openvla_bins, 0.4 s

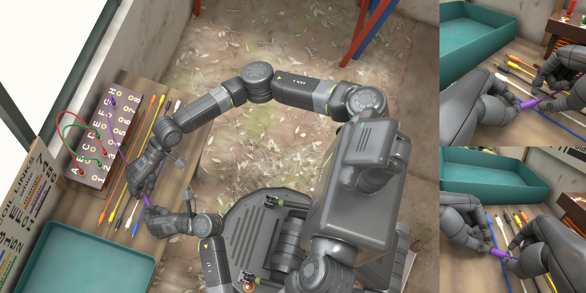R -227 143 1505, -2 68 74, -82 42 -40, 6, tips 15 32 125, 16 62 125, 6 44 74, -10 40 66, -21 39 60. L -206 188 1508, -41 -31 86, 86 -43 26, 0, tips 16 -43 123, 17 -53 125, 7 -44 68, -10 -41 61, -21 -40 55. Base. Camera 1509, 10 -34 -94

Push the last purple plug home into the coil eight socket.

127 130 133 128 128 128 14 128 128 128 128 128 128 128 128 128 128 128 128 128 128 128 128 128 128 128 128 128 0 128 127 129 128 128 128 128 127 126 128 127 127 128 128 126 128 128 128
